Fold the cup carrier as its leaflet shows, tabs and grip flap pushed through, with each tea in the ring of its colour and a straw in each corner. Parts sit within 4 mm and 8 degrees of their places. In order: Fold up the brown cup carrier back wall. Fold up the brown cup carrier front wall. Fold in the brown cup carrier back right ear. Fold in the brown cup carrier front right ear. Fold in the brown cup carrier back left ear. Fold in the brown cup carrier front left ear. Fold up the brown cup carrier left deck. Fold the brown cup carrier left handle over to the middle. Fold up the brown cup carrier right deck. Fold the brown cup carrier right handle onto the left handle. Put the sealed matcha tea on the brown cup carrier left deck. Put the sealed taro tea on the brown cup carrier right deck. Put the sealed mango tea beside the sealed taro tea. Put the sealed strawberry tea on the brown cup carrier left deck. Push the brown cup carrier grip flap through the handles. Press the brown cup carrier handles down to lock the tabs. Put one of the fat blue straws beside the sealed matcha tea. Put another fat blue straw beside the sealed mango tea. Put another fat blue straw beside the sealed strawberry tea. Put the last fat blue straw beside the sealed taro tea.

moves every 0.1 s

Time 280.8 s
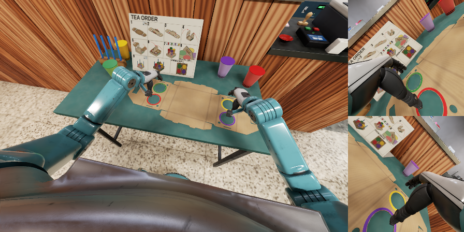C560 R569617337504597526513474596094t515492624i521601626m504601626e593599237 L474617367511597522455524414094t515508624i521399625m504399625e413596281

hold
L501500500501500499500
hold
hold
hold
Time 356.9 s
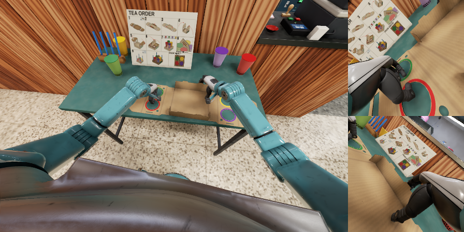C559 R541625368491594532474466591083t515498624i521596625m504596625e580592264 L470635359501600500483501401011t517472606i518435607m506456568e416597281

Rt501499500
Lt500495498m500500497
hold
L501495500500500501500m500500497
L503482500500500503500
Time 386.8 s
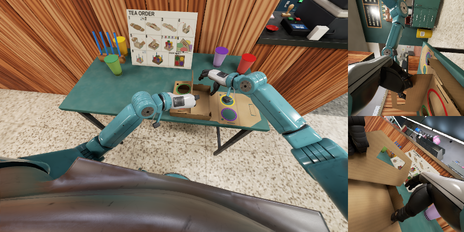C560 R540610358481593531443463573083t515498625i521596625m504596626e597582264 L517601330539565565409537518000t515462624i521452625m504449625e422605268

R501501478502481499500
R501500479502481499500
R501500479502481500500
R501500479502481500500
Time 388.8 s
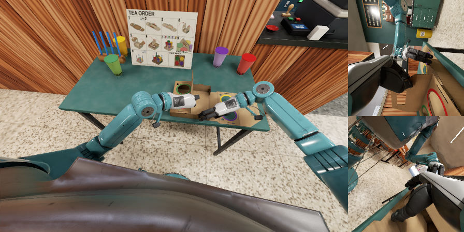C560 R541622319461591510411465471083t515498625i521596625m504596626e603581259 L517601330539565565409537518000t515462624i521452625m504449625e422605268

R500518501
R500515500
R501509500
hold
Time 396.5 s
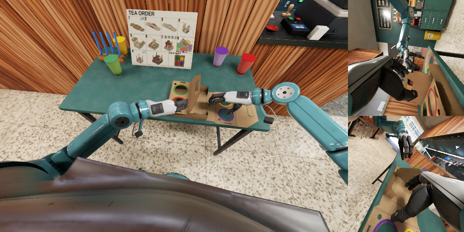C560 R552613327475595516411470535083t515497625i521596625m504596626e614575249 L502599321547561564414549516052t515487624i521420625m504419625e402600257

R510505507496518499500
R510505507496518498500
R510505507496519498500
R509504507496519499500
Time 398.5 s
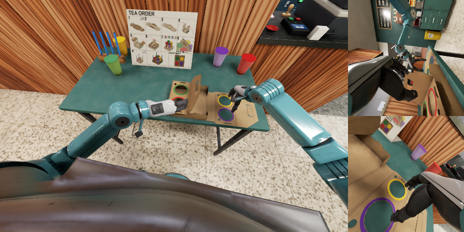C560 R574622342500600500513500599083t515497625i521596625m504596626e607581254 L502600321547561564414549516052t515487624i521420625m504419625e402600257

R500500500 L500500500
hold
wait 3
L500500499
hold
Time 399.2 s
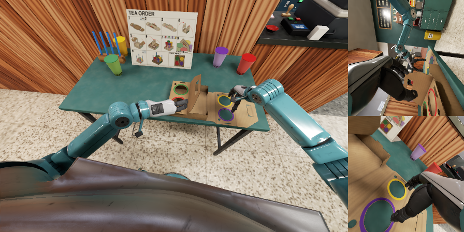C560 R574622342500600501513499599083t515497625i521596625m504596626e606581254 L502600321547561564414549516052t515487624i521420625m504419625e402600257

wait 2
Ri500501500m500499500
Rt500498500i498503500m500487498
Rt500494499i496506499m501463483
Rt500492499i495508499m502452460
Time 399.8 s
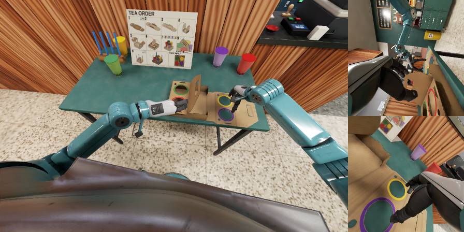C560 R574622342500600501513499599075t515494624i518601625m505568616e606581254 L502600321547561564414549516052t515487624i521420625m504419625e402600257

Rt500493499m502466455
Rt500496499m501486472
Ri499501500
Rm500499494
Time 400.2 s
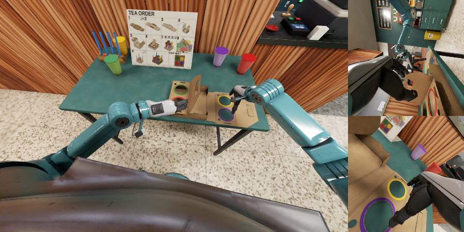C560 R574622342500600501513499599072t515488623i516606624m506544579e606581254 L502600321547561564414549516052t515487624i521420625m504419625e402600257

hold
hold
Rt500510501i500495501 L491500505497498499500t500506500i500494500m500495500
Rt500515501i500489501 L484500510494496499500t500511500i500489500m500489500
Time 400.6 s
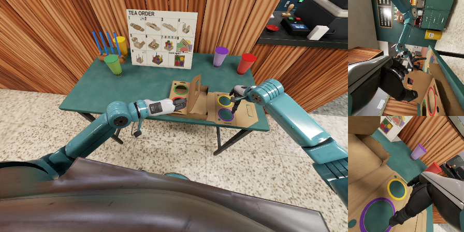C560 R574622342500600501513499599064t515494624i515602625m506544574e606581254 L499600323546563563414550513058t515489624i521417625m504417625e401599257

Rt500515498i500488501 L489502514490494498500t500512500i500488500m500488500
Rt500512493i500487495 L498502517486491496500
Rt500512485i500487487 L503502518485490496500m500497500
R499501500t500510485i500487483 L504502517484490496500
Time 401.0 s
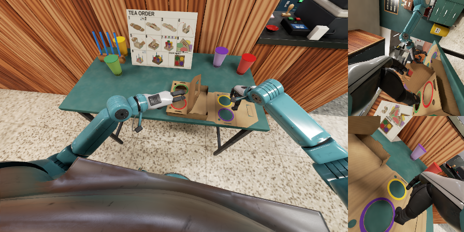C560 R574622342500600501513499599035t516512614i516582616m506544574e606581254 L498601329542572555417555492077t515499624i521407625m504407625e405602258

R496505500500501500500t501509489i501490488 L503502518484490496500
R492511499t500505495i500497494 L503502517485490496500
R490513498500502500500i500497499 L503502517485490496500
R491512498t500503499i500500499 L503502516484490496500e528507506
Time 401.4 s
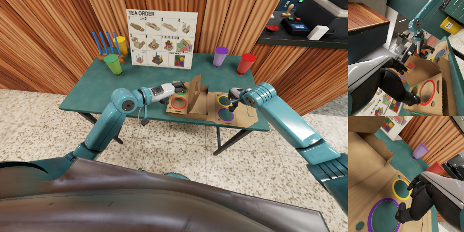C560 R571626342500600501515499599026t516519606i516576607m506544574e604583254 L499602336540581543423555467078t515500624i521407625m504407625e416606261

R495508499t501506499i501496499m500500498 L503502517484490496500
R498503499t501500500i500499500m501500500 L503502516485490496500
Rt500502500i500496500m500500499 L503502516485490496500
Rt500497501i500501501m500500501 L503502516485490497500e516498515
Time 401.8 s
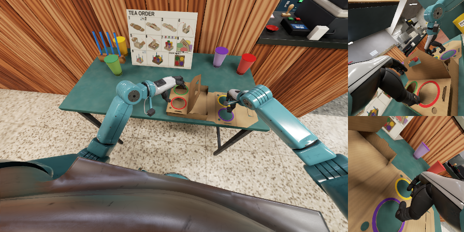C560 R570628342500600501515499599021t516521606i517573607m506544573e603585254 L501603343540587528433549444078t515500624i521407625m504407625e427607265

L503502517485490497500e509495519
Rt500498500 L503503517484490496500e504494520
L502503516484490496500e503493520
L502502516485490496500e507493518
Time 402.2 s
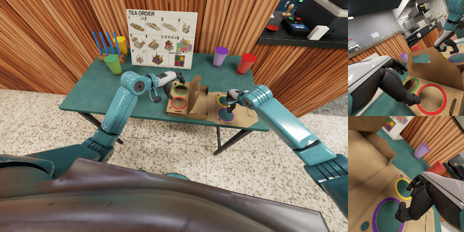C560 R570628341500600501515499599024t516520606i517574608m506544574e603584254 L502604348541590515443538427078t515500624i521407625m504407625e430604273

L502502517485490496500e505492518
R500502500 L502503517485490496500e504490519
R500510501 L502504518485490496500e501489521
R500519500 L503503518485490496500e504489520
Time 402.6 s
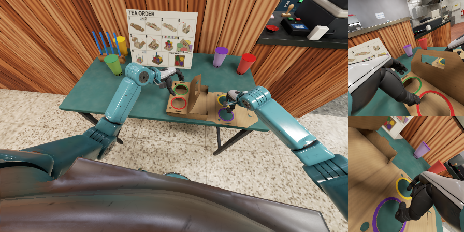C560 R570630342500600501515499599024t516520606i517574608m506544574e603585254 L503606356546589499459521411078t515500624i521407625m504407625e431600281

R500519499 L502503518484490496500e506489519
R500513500 L503504517485490496500e504487518
R500507500 L508509514487491497500e507490514
L513515510490493497500e509493510
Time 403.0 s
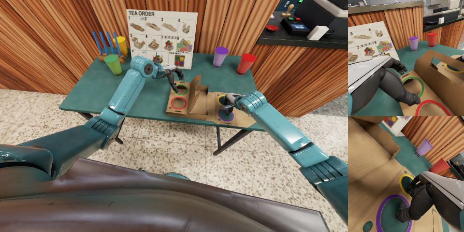C560 R570635342500600501515499599024t516520606i517574607m506544574e602587253 L506609362552585487472503404078t515500624i521407625m504407625e434596289

L516519505494496498500e504496506
L514520501e499498503
L508518499e496500501
Rt500500501 L502514500e495500499
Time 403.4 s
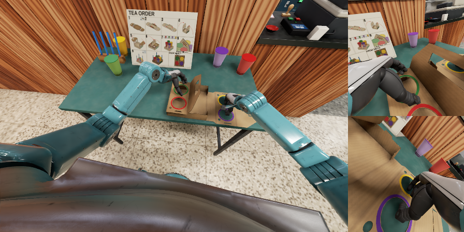C560 R570635342500600501515499599024t516520606i517574607m506544574e602587253 L511616363553584486474500403077t515500624i521407625m504408625e435594291

Ri499501501 L500509500e496500499
L500508499
R500503500i499500501 Lm499498501
R500503500 Lm498497501
Rt500501500i500498500
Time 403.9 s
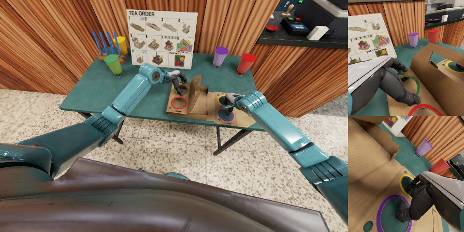C559 R570635342500600501515499599024t516520607i516574608m506544574e602587253 L511616363554584488475502403077t515500624i521407625m505408624e433594291

Rt501505500i501495500 Lm498497502
hold
Ri501495500 Lm497496502
Ri500495500
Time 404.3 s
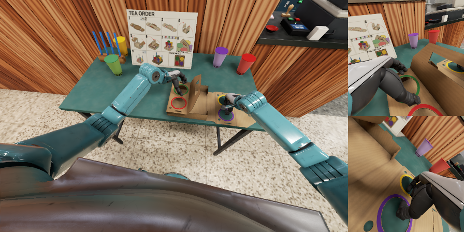C559 R570635342500600501515499599017t517524606i517568607m506544574e602587253 L511616363554584488475502403077t515500624i521407625m505408625e433594291

Rt500502500 Lm497495501
Rt500502500i500496500
Rt501503500i500500501
Rt501504500 Lm497494501
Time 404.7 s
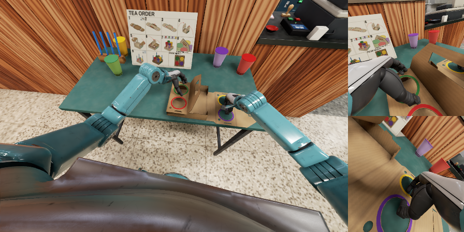C559 R570635342500600501515499599013t517527606i517566607m506544574e602587253 L511616363554584488475502403077t515500624i521407625m504408625e433594291

Rt501504500
Rt500504500i500501500
Rt500499500i500499500 Lm497494501
Rt500501499i500497499m500500499
Rt500504498i501494498m500500497 Lm497493501
Rt500506498i501493498
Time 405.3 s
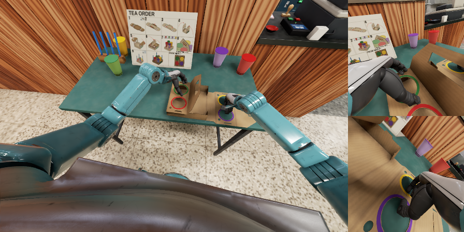C559 R570635342500600501515499599011t517529606i517566607m506544572e602587253 L511616363554583488474502403077t515500624i521407625m504408625e433594291

Rm500500497
Ri501492498m500500497
Rm500500497
Rm500500497 Lm498492501
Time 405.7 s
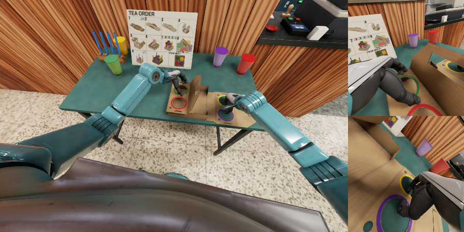C559 R570635342500600501515499599011t517529606i517565608m506544568e602587253 L511616363554583488474503403078t515500624i521407625m504408625e433594291

hold
R500501500t500507497m500500497
R498489501499500498500
R495474502499500496500m500500497
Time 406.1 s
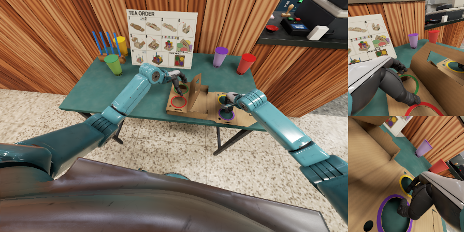C559 R570632342502600501516499599011t517529606i517565608m506544565e602586254 L511616363554584488475503403079t515500624i521407625m504405625e433594291

R488464503499500492500
R482463504498500487500
R478466505497500484500i501493496m500501499 Lm497497501
R475472505497500483500
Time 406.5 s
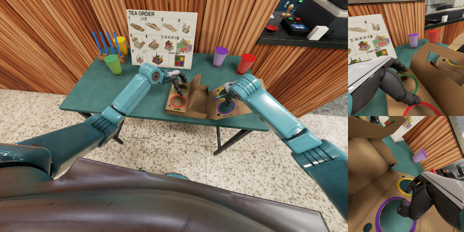C559 R563617343521598498516499599011t517529606i517565608m506544563e597583263 L511616363554584488475503403080t515500624i521407625m504403626e433594291

R472478506497500482500 Lm497499501
R470482506497500482500 Lm497499500
R469486506497500483500e465487530 Lm497500500
R472490505497500486500
